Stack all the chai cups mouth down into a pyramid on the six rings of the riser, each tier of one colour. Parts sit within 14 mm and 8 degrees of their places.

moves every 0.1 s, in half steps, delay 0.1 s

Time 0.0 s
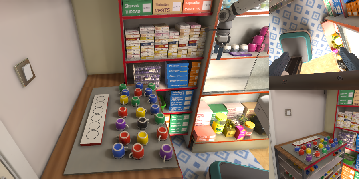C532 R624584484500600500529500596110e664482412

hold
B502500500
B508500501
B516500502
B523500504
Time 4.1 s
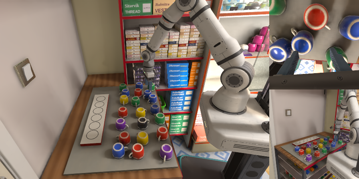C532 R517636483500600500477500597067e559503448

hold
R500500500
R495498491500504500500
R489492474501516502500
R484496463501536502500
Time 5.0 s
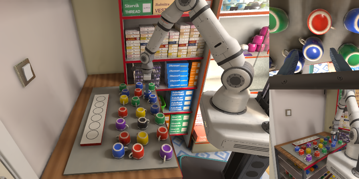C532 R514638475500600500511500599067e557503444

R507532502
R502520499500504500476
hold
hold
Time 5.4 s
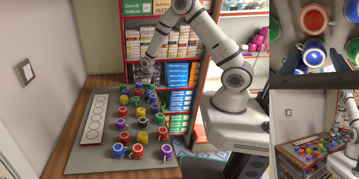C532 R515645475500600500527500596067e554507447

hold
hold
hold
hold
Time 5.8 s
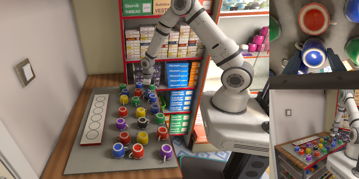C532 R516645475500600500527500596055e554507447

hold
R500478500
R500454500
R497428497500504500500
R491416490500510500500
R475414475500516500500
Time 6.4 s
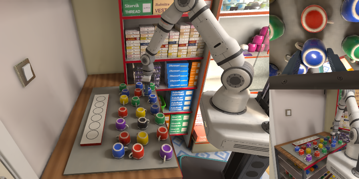C532 R516637475500600500528500596055e558502444

R460422456500518500500
R443440435500518500500
R429458420500520500500
R422478412500520500500
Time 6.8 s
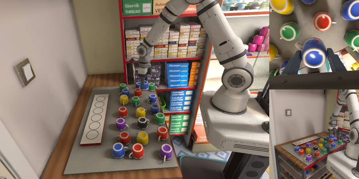C532 R507621465500600500540500592055e561495432

R419492409498520501500
R417504409498520501500
R417510407498520501500
R419512407500520500500
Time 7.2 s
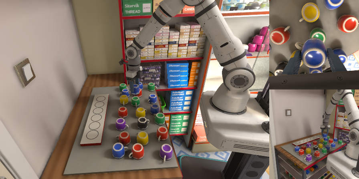C532 R493619449500600500551500586055e555497425

R419514407500520500500
R419514409498520501500
R417514409499520503500
R419514409499520503500
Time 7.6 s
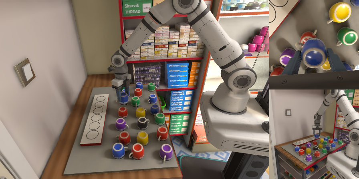C532 R474622428500600500564500577055e542505415

R419514409500520500500
R419514409500520500500
R419514409500520500500
R421516408499518503500
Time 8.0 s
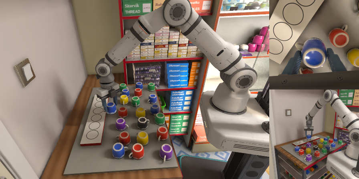C532 R460625412500600500573500568055e535512409

R422518412499518503500
R431522424499516503500
R443526437500514500500
R461528458500510500500
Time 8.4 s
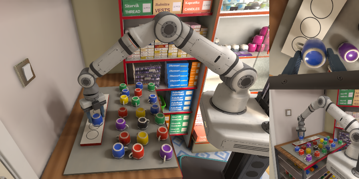C532 R443629393500600500582500558055e524528398

R477526474500508500500
R490516489
hold
hold
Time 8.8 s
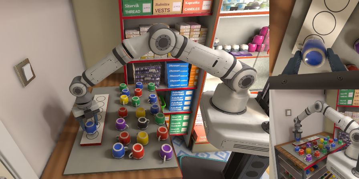C532 R439634389500600500584500554055e521533396

hold
hold
R501510502
R501522502
R501530502
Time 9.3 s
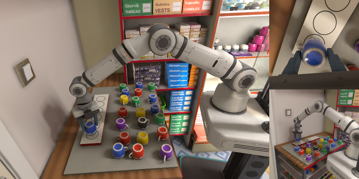C532 R439634388500600500584500554055e521533396

R501528502
R501520502
R500512500500500500510
R500506500500500500509
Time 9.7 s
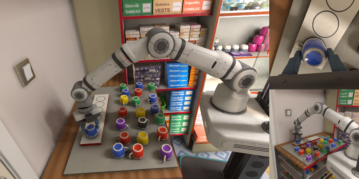C532 R439640389500600500584500554055e519536396

hold
hold
hold
hold
hold
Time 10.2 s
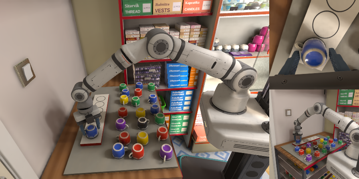C532 R439641389500600500584500554064e519537396

hold
R500476500
R500456500
R508440504
R520446508500500500504
R542454520
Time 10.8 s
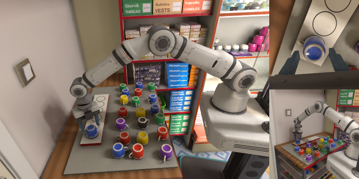C532 R440632389500600500584500554064e522530397

R566466533500502500500
R587476547
R600484553500504500500
R607492555
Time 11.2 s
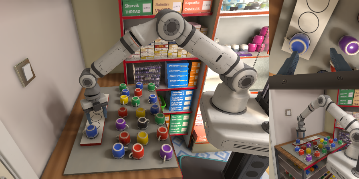C532 R453626396499600500585501553068e532515401

R609498557500504500500
R610504558
R610508558
R609512557499502498500
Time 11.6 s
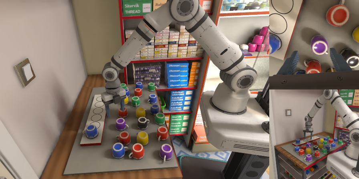C532 R475626408499600500586501551068e544503407

R607514557499504498500
R607518557
R607520557502502499500
R604520554502502499500
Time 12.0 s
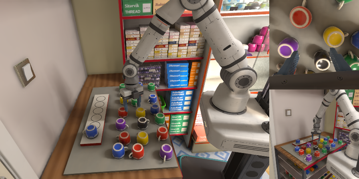C532 R496630419499600499587501549068e553496413

R597520552
R589520546499502498500
R579520541
R564516534502502499500
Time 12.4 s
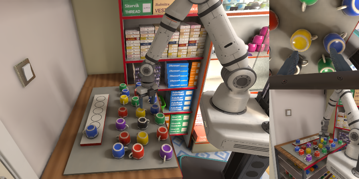C532 R513633428499600500587501549068e557494418

R549512526502502499500
R526508515
R508504506
hold
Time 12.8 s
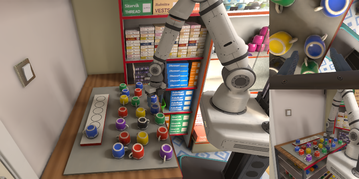C532 R523636434499600500588501548068e560493422

hold
hold
R500510500
R502522499
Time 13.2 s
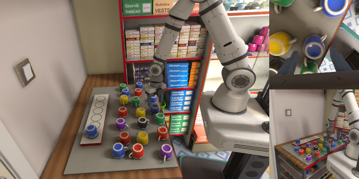C532 R523636434500600500588500548068e559494422

R502534499
R500538500500502500500
R500530500
R500520500
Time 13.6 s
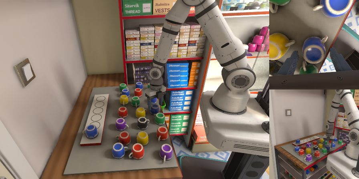C532 R524642434500600500588500547068e555497423

hold
hold
R500500500
R500500500500500500476
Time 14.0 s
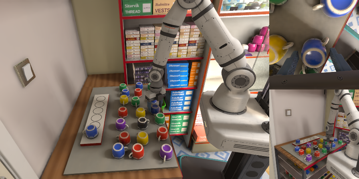C532 R524645434500600500588500547068e552499424

hold
hold
hold
hold
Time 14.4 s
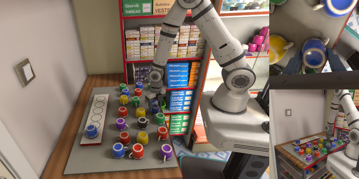C532 R524645434500600500588500547054e552499424

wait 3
R500476500
R497450499500496500500
R483424493500480500500
R464416487500460500500
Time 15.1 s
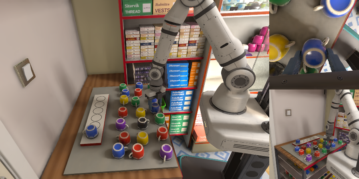C532 R523641434500600500588500547054e556496423

R435420475500440500500
R415434465500428500500
R400456457500422500500
R390474454500422500500
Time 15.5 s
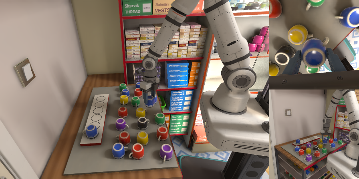C532 R512625429500600500565500576054e563490416

R388492453498420501500
R385502452498420501500
R386510454500422500500
R384514456501424502500
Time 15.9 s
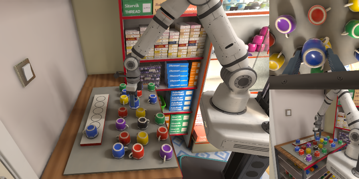C532 R490622420500600500516500599054e553496412

R386520460501428502500
R386522462499430503500
R386524466498434501500
R384526469500438500500
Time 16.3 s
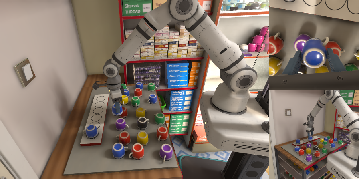C532 R467625411500600500466500594054e539508408

R391528475501446502500
R400530478501452502500
R422524486499462503500
R444518491499470503500
